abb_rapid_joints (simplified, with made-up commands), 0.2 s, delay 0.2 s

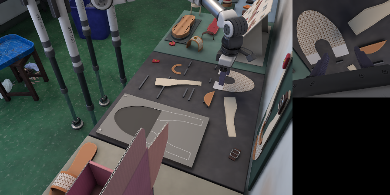R joints -38 97 100 71 80 82 -39, 867 31 842, 1 0 -100, 12 -99 0, 67. Torso joints 588. Base. Camera 1099 -760 1485, -46 55 -69, 80 60 -5
MoveAbsJ [-38.0,96.8,100.0,71.5,80.4,82.3,-39.2], v10, fine, tool0;
g_MoveTo 67.3;
Set_torso [587.8];
Set_base [0.0,0.0,0.0];

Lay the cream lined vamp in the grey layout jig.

MoveAbsJ [-37.4,94.4,101.9,67.7,81.2,80.5,-44.2], v80, fine, tool0;
Set_base [-0.1,-0.2,0.0];
